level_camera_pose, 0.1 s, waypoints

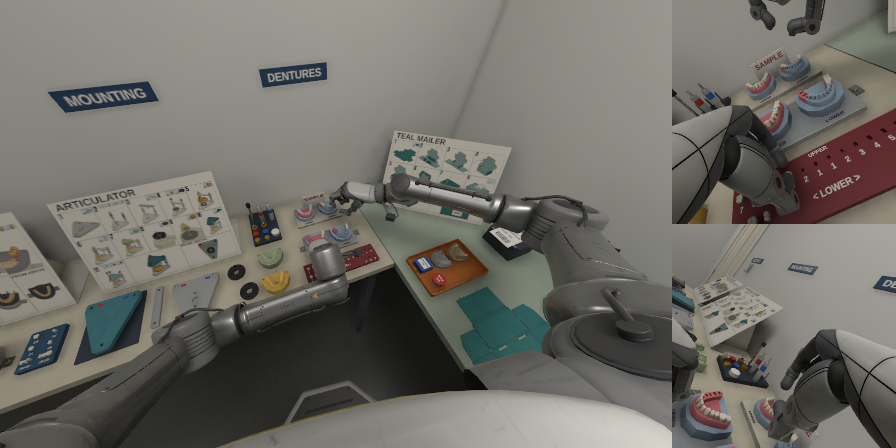R 5 544 550, -54 83 14, -80 -56 22, 6, tips 17 35 123, 19 66 124, 7 47 80, -10 44 71. L -29 665 416, 12 99 8, 42 2 -91, 1, tips 18 -38 122, 19 -64 123, 7 -46 79, -11 -44 71. Base. Head -12 48. Camera 1526, 0 75 66, 100 0 0
R501636388446583514420444522006t500500500i500500500m500500500r500500500 L493666354512599508542502409001t500500500i500500500m500500500r500500500 B500500500 E500500

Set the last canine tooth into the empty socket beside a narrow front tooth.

Rt499499500m500500499r500500499 Lm500499501 B500499500 E499500
